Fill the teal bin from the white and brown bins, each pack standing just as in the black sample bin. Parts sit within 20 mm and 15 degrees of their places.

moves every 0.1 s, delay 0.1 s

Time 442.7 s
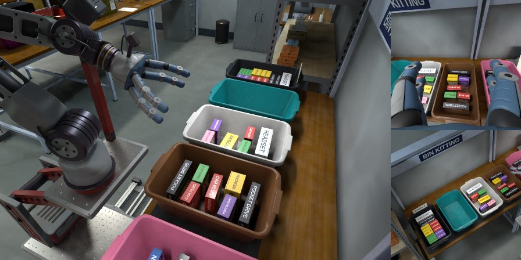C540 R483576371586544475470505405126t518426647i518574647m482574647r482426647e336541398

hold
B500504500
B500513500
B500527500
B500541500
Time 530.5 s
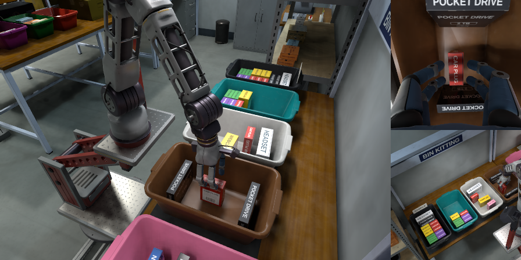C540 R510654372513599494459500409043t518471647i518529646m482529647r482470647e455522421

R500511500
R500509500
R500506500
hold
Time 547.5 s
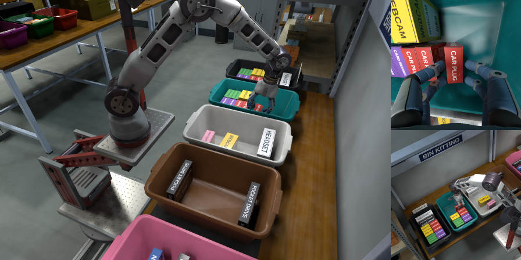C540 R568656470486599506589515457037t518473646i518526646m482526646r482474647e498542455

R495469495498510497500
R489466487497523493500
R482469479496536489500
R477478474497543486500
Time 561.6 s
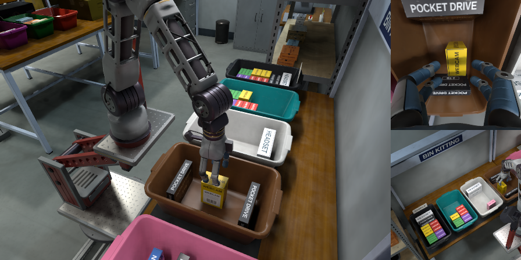C540 R512645370510599497540499592060t518463646i518538647m482538647r482463646e453522422

R500500500
hold
hold
hold
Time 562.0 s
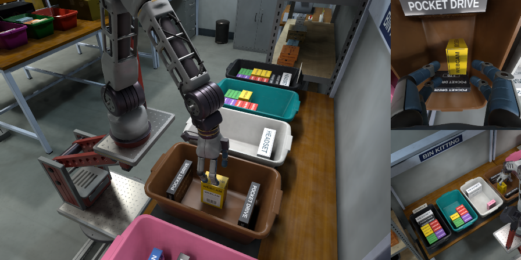C540 R511645370514599494540500592060t518463646i518538647m482538647r482463646e451521424

R501507501500499500500
R502513502
R502517502500499500500
R501517501
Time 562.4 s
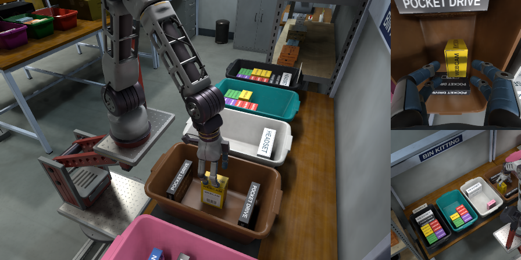C540 R512648371514599494539500592060t518463646i518538647m482538647r482463646e453521423

R501516501
R500514500
R500511500
R500510500
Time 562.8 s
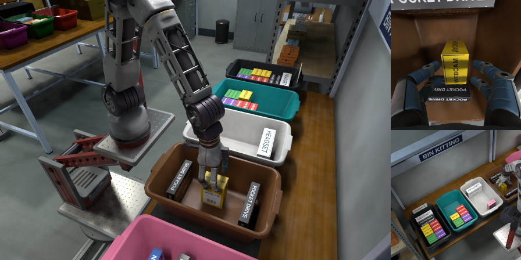C540 R512654371514599494539500592060t518463646i518538647m482538647r482463646e456523420

hold
R500502500
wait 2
Rt500503500i500496500m500496500r500503500
Rt500505500i500493500m500495500r500505500
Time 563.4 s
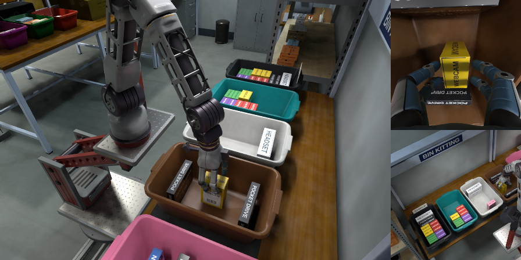C540 R512656371514599494539500592059t518463646i518538647m482538647r482463646e458524418

Ri500495500m500495500
Rt500505500i500495500m500495500r500505500
Rt500504500i500495500m500495500r500505500
Rt500505500i500495500m500495500r500505500
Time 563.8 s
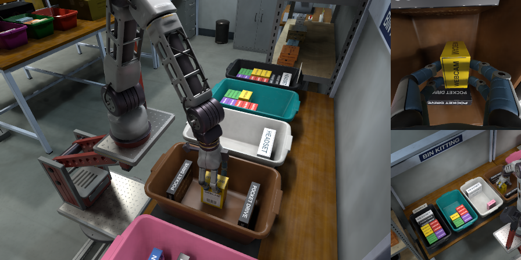C540 R512656371514599494539500592049t518468646i518532647m482532647r482467646e457524418

Rt500502499i500496499m500496499
Rt500506499i500491498m500491498r500509498
Rt500509498i500486497m500486497r500514497
hold
R500495500i500487497m500487497r500513497
R500485500
R500471500
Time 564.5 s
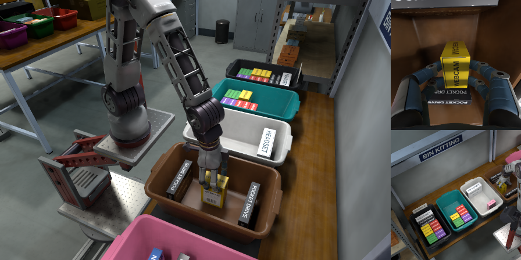C540 R512655371514599494539500592045t518469646i518530647m482530647r482469646e457524419

R500456500
R501446503500499499500
R504441507499497499500
R509444516499494498500
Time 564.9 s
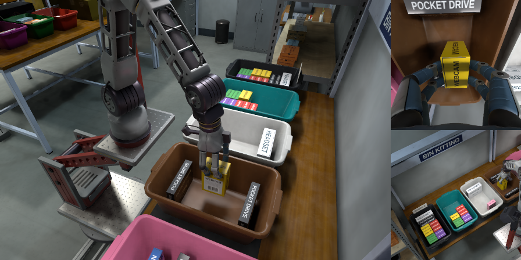C540 R513637372515599494538500593045t518469646i518530646m482530646r482469646e449520427

R516449526498490497500
R522461537497487495500
R526476546497484494500
R529488551496482494500
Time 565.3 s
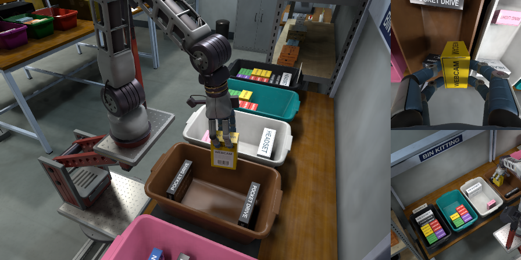C540 R520618384521597493524502597045t518469646i518530646m482530646r482469646e439517438

R531495552496481495500
R531498553496481496500
R532499553496481497500
R532499554496481498500
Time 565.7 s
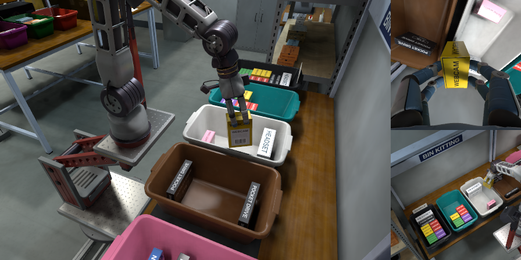C540 R533616405529596493498508600045t518469646i518530646m482530646r482469646e435516443

R532499553497481499500
R532500553497481501500
R532500553498481502500
R533501554499481504500
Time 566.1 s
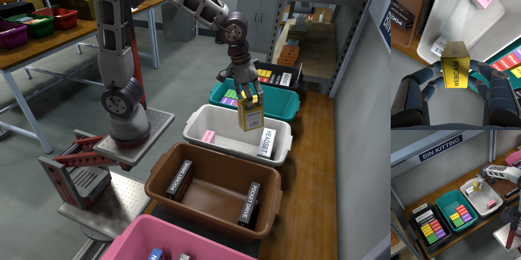C540 R546615427530595496471513595045t518469646i518530646m482530646r482469646e441517443

R532500553500481505500
R533500553500480506500
R533500552501480507500
R534501552503480509500
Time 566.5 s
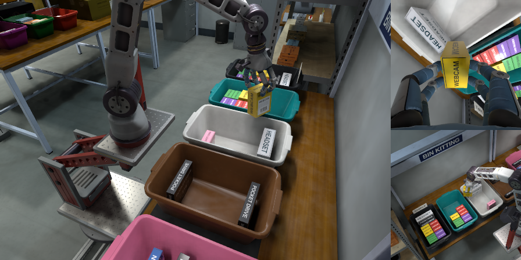C540 R559615449522597502445511583045t518470646i518530646m482530646r482469646e455519446

R533502552505480510500
R533502552506480510500
R533503552507480511500
R532505550507481511500
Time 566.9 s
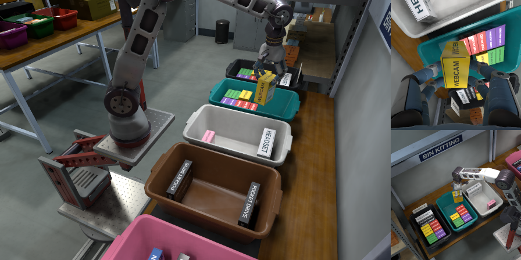C540 R573616471506599513424496564045t518469646i518530646m482530646r482469646e476527451

R529509546508482510500
R523511536507486508500
R516514523505491505500
R508511512503495502500
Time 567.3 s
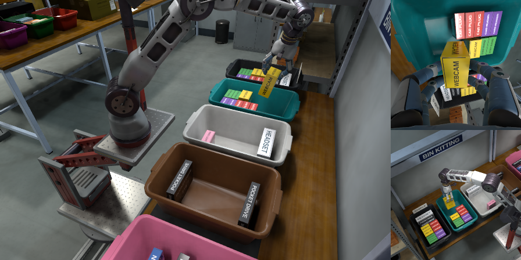C540 R583620488488597521413480544045t518469646i518530646m482530646r482469646e497542458

R503507505
R501503501
hold
hold
